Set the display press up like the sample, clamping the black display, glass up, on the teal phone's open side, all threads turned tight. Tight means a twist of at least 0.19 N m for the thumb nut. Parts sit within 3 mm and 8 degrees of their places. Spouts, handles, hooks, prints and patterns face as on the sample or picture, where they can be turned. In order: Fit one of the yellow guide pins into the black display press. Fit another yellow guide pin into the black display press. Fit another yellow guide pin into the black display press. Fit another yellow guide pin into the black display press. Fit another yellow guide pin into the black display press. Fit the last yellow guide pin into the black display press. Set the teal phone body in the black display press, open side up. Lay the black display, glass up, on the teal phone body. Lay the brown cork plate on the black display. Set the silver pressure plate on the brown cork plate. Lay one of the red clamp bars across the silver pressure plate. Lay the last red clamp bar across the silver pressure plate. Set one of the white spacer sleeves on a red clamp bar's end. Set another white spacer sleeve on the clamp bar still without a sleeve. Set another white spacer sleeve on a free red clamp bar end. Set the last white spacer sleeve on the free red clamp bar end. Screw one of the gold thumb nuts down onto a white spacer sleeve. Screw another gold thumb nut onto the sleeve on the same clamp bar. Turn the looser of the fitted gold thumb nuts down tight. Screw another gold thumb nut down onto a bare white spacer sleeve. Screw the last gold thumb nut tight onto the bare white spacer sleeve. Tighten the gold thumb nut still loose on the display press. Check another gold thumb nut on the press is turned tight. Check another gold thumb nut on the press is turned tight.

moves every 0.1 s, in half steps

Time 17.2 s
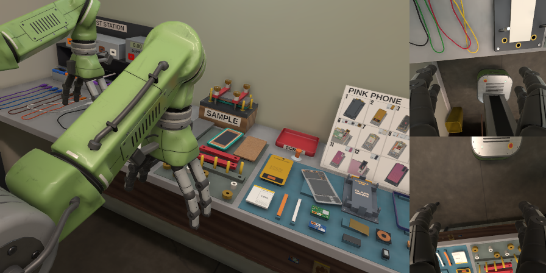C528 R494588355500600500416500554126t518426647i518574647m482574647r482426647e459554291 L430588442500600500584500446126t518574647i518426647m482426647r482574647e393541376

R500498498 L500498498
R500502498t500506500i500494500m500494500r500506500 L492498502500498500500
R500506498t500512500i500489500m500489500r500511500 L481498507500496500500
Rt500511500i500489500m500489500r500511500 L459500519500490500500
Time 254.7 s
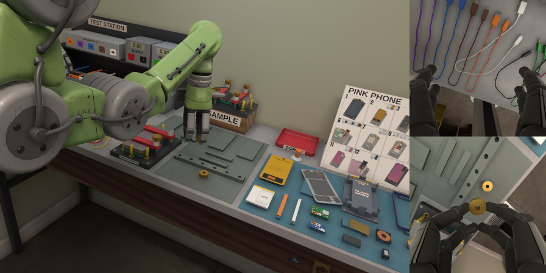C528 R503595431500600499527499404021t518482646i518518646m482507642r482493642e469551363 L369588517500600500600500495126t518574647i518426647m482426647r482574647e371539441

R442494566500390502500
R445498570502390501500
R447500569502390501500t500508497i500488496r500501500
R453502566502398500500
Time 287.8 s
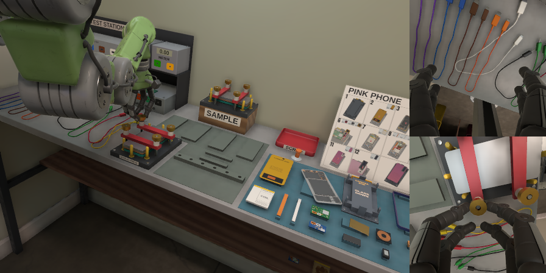C528 R459603473500600500433500426022t518482647i518520647m482512645r482488645e457551396 L369588517500600500600500495126t518574647i518426647m482426647r482574647e371540441

R517500508502618500500t501501499i499496499
R518500506502620500500i499496499m500503501r500497501
R521500501502620501500t500504499i499492498m500498500r500502500
R520500497500618502500t500508497i499487496m500493497r500508497
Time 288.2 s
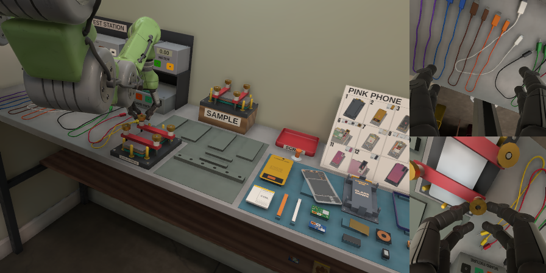C528 R463604475500600500400500503022t519482646i518520646m482514646r482486645e458553398 L369588517500600500600500495126t518574647i518426647m482426647r482574647e371540441

R519500493500618500500t500509497i499485495m500490496r500510496
R518500489500618500500t500509497i499485495
R517498485500620500500i499487496m500497499r500503499
R515498484500620500500t500507498i499489497m500500501r500500501
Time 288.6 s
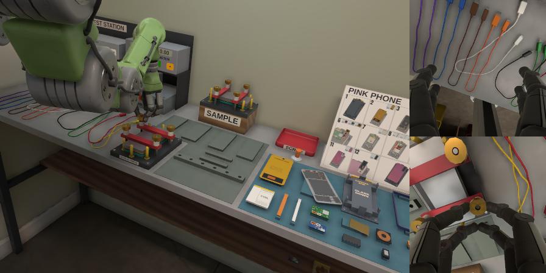C528 R466604473500600500437500578021t519482646i518519646m482507643r482493643e460556397 L369588517500600500600500495126t518574647i518426647m482426647r482574647e371540441

R510500481500620500500t500506498i499491497m500502501r500498501
R507500480500618500500t500505499i499492498m500503502r500497502
R503500479500618500500t500504499i499495499m500504502r500496502
R498500478500618500500i499496499m500505502r500495502
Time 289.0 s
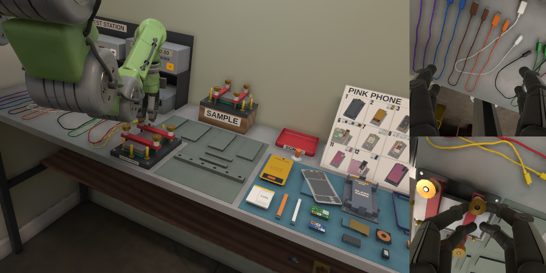C528 R467604469500600500517500599022t519481647i518519646m482510645r482490645e460560395 L369588517500600500600500495126t518574647i518426647m482426647r482574647e371540441

R493500479500618500500t500503499i499497499m500504501r500495501
R491500482500612500500i499497499m500504500
R495500487500572500500i499498499m500503500
R499500494500528500500i499497499m500501500
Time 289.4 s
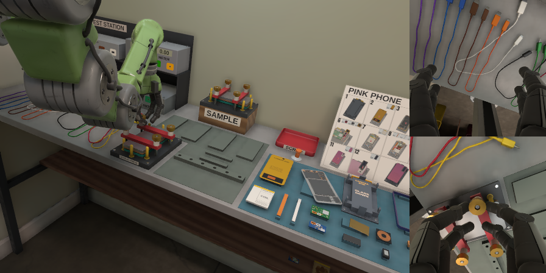C528 R465604466500600500572500569022t519481647i518519646m482515645r482486646e460563392 L369588517500600500600500495126t518574647i518426647m482426647r482574647e371540441

Rt500507498i499492498m500496499r500504499
R501498498500500500500t500510497i499487496m500491497r500509497
Rt500511496i499486495m500490496r500510496
Rt500508497i499490497m500495498r500505498
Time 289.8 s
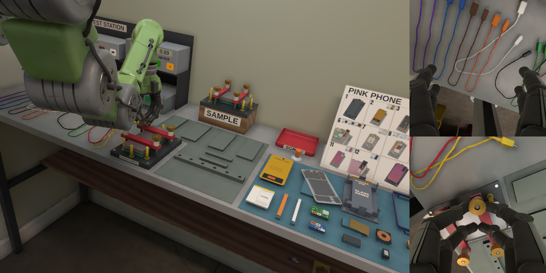C528 R465604467500600500572500569021t519482647i518518646m482507643r482493643e460563392 L369588517500600500600500495126t518574647i518426647m482426647r482574647e371540441

R501498498500496500500t500502499i500497499m500503501r500497501
R502498500500492500500t500499500i500501500m500506502r500494502
R502498500500490500500t500498500i500502500m500507502r500493502
R502498500500484500500t500498500i500502500m500506501r500494501
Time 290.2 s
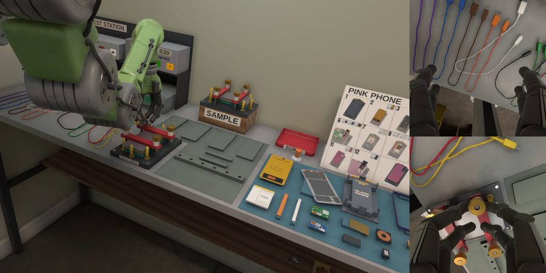C528 R466604467500600500568500573025t519479647i518520646m482513645r482488645e460563393 L369588517500600500600500495126t518574647i518426647m482426647r482574647e371540441

R505498505500448500500t500498500i500503500m500505501r500495501
R507498511500408500500t500496500i500505500m500508501r500492501
R505498513502384500500i500503500m500508501r500492501
R504498516502380500500t500498500m500507501r500493501
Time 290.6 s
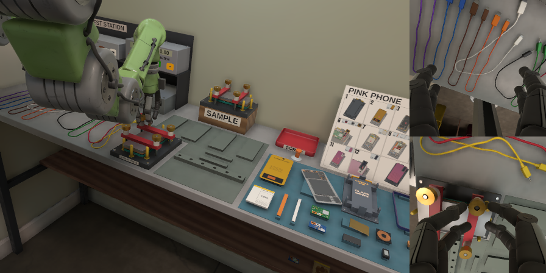C528 R467604470500600500509500600032t519476647i518524646m482521646r482480646e460560394 L369588517500600500600500495126t518574647i518426647m482426647r482574647e371540441

R500498515500382500500r500495501
R496498516500382500500
R491498513500380500500
R488498511502380500500m500501500
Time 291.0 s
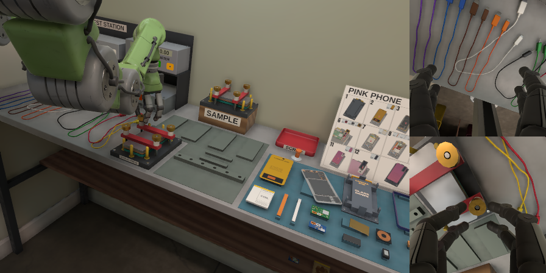C528 R465604473500600500431500572032t519475647i518524646m482523646r482476647e460557397 L369588517500600500600500495126t518574647i518426647m482426647r482574647e371540441

R485496508502380500500
R484498504500380500500
R482498501500380500500
R483498496500382500500
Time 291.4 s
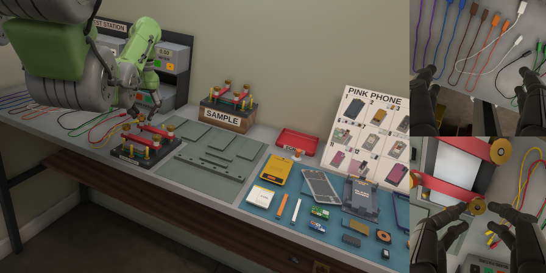C528 R462604475500600500400500494032t519475647i518524646m482524646r482476647e458554398 L369588517500600500600500495126t518574647i518426647m482426647r482574647e371540441

R483498492500382500500
R483498490500382500500
R484500485500380500500
R487500483500380500500
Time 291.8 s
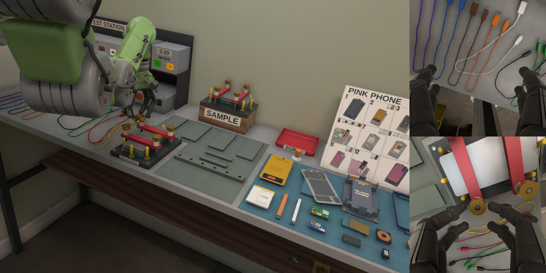C528 R458604473500600500439500421032t519475647i518524646m482524646r482476647e457553397 L369588517500600500600500495126t518574647i518426647m482426647r482574647e371540441

R493498481500382500500
R497498480500380500500
R500498477500380500500
R503498479500380500500
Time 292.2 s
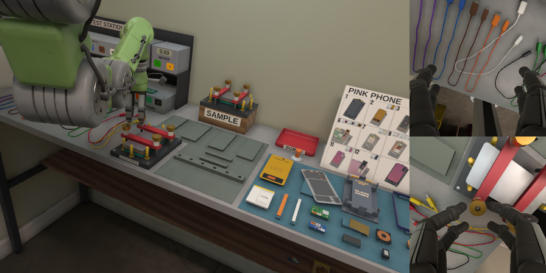C528 R458604469500600500521500402032t519475647i518524646m482524646r482476647e456552393 L369588517500600500600500495126t518574647i518426647m482426647r482574647e371540441

R507498480500382500500
R510500481500382500500
R515500484500380500500
R517498487500382500500
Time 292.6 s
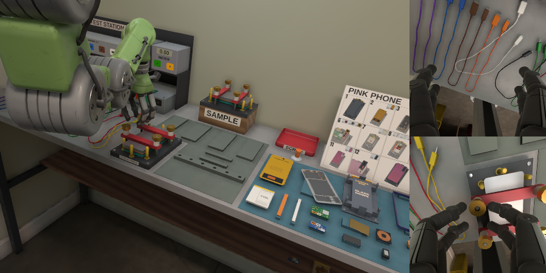C528 R460604466500600500588500452032t519475647i518524646m482524646r482476647e457550389 L369588517500600500600500495126t518574647i518426647m482426647r482574647e371540441

R518498491500380500500
R517498494500380500500
R518498499500382500500
R517498502500390500500
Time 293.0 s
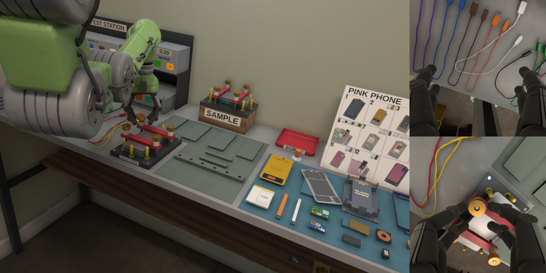C528 R464604466500600500594500534032t519475647i518524646m482524646r482476647e458547388 L369588517500600500600500495126t518574647i518426647m482426647r482574647e371540441

R511498501500428500500
R504498499500472500500
R501498498
hold
hold
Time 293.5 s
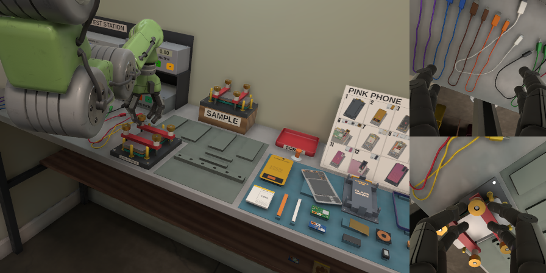C528 R465604466500600500584500553032t519475647i518524646m482524646r482476647e459545389 L369588517500600500600500495126t518574647i518426647m482426647r482574647e371540441

hold
R499498496500504500500t500506499i500495500m500496500r500505500
R499498496500506500500
R499498496500508500500t500506500r500505500
R497498497500518500500t500499500i500495500m500496500r500505500
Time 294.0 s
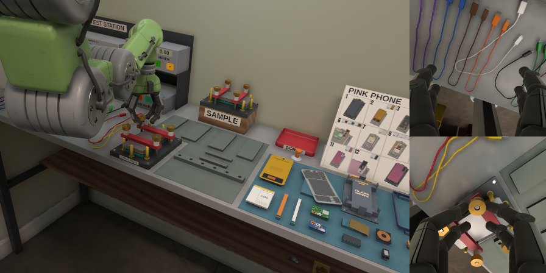C528 R464604466500600500586500550025t519479647i518520647m482521646r482480647e459545389 L369588517500600500600500495126t518574647i518426647m482426647r482574647e371540441

R493498496502556500500t500499500i500501500m500496500
R486500493502596500500
R482500494500616500500t500506499i500494498m500497499r500505498
R481498499500622502500t500512497i500485495m500489496r500513495
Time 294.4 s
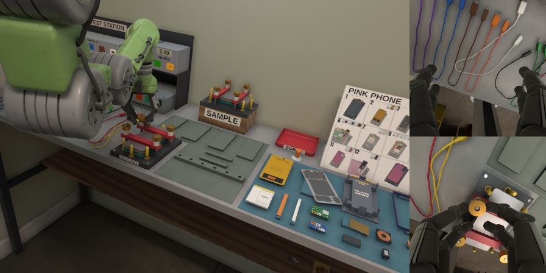C528 R462604466500600500600500495025t519479647i518520647m482517646r482484646e458548388 L369588517500600500600500495126t518574647i518426647m482426647r482574647e371540441

R483498504500624502500t500517494i500477491m500481492r500520491
R485498506500622500500t500516493i500477490m500482492r500518492
R488498509500622500500t500517493i500475489m500487494r500512494
R491498513500622500500i500475490m500489495
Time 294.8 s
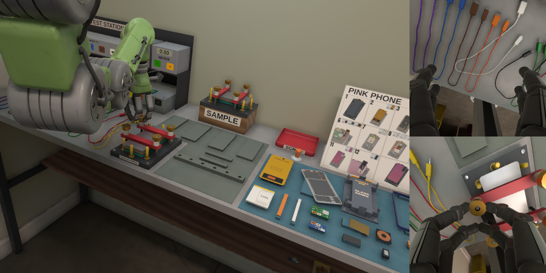C528 R459604467500600500559500419020t519482646i518518646m482507642r482496642e456552390 L369588517500600500600500495126t518574647i518426647m482426647r482574647e371540441

R493498514500622500500
R498498515500622500500
R502498516500622500500
R506498515502622500500
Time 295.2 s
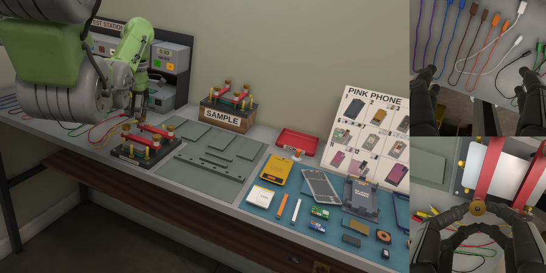C528 R458604471500600500476500403020t519482646i518518646m482507642r482496642e456553395 L369588517500600500600500495126t518574647i518426647m482426647r482574647e371540441

R510498514502624500500
R513498511500624500500
R517498508500622502500
R518498506502622500500
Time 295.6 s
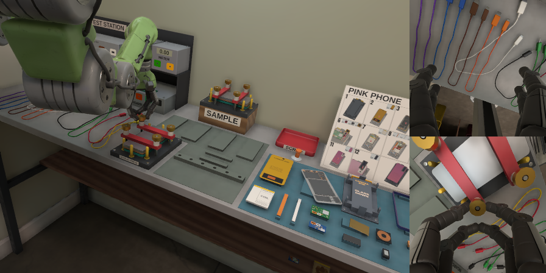C528 R460604474500600500409500458020t519482646i518518646m482507642r482496642e457554398 L369588517500600500600500495126t518574647i518426647m482426647r482574647e371540441

R519498501502622500500
R520498497500622500500
R519498493500622500500
R518498489500622500500
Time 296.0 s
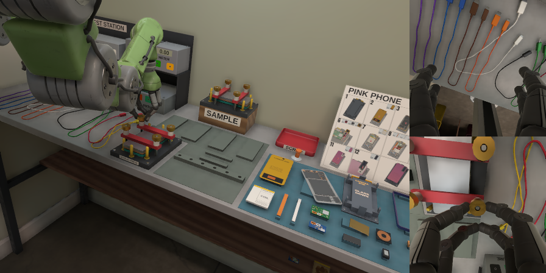C528 R464604474500600500409500542020t519482646i518518647m482507642r482496642e459556398 L369588517500600500600500495126t518574647i518426647m482426647r482574647e371540441

R515498486500622500500
R512498483500622500500
R510498481500622500500t500516494i500477490m500490496r500510496
R505500478500624500500
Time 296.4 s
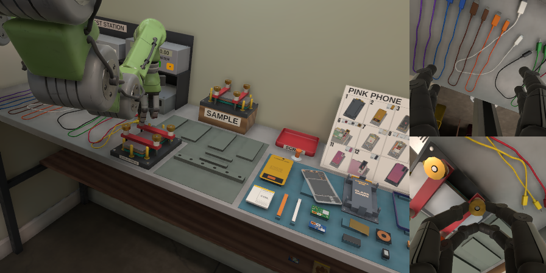C528 R466604471500600500475500597020t519482647i518517646m482507642r482496642e460559396 L369588517500600500600500495126t518574647i518426647m482426647r482574647e371540441

R501500479500622500500
R497498478500622500500t500515494i500479491m500492496r500508496
R493498479500622500500t500514495i500481493m500493497r500506497
R492500484500616500500t500513495i500482493m500495498r500505498
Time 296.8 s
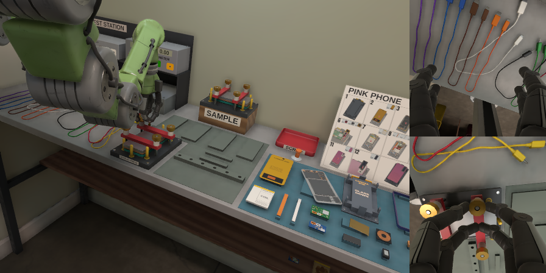C528 R466604467500600500559500581020t519481647i518517646m482507643r482496642e460563393 L369588517500600500600500495126t518574647i518426647m482426647r482574647e371540441

R493500489500574500500t500512496i500483494m500496498r500504498
R498498492500528500500i500484494r500503498
Ri500485494m500497498
R501500498t500511496m500497499r500503499
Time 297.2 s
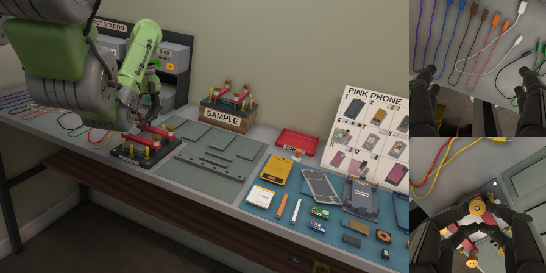C528 R465604466500600500582500557020t519481647i518518647m482508643r482495642e459564392 L369588517500600500600500495126t518574647i518426647m482426647r482574647e371540441

Rr500503499
R501498496500500500500m500496498
Rt500512495i500484494m500495498r500504498
hold
Rt500509497i500488496m500497499r500503499
R501498498500496500500t500503500i500496499m500499500r500501500
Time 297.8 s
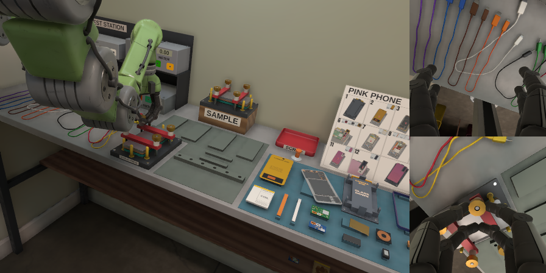C528 R465604466500600500582500558021t519481647i518518647m482508643r482495643e459564392 L369588517500600500600500495126t518574647i518426647m482426647r482574647e371540441

R501498498500492500500t500499500i500501500m500501500r500499500
R501500498500490500500t500499500i500501500m500501500r500499500
R503500497500484500500t500498500i500502500m500502500r500498500
R507498502500446500500t500498500i500502500m500503500r500497500
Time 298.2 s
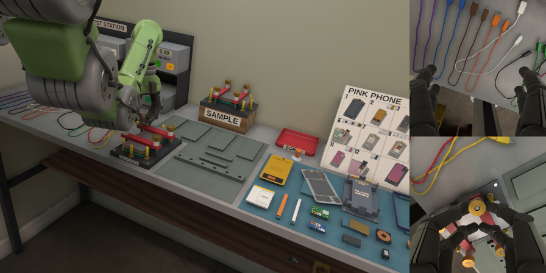C528 R465604467500600500577500564025t519479647i518520647m482509643r482493643e459564393 L369588517500600500600500495126t518574647i518426647m482426647r482574647e371540441

R509498510500404500500t500495500i500506500m500508501r500491501
R508498515500382500500m500511502r500487503
R506498515502378500500t500498500i500503500m500511503r500487503
R502496516502378500500m500508502r500490502
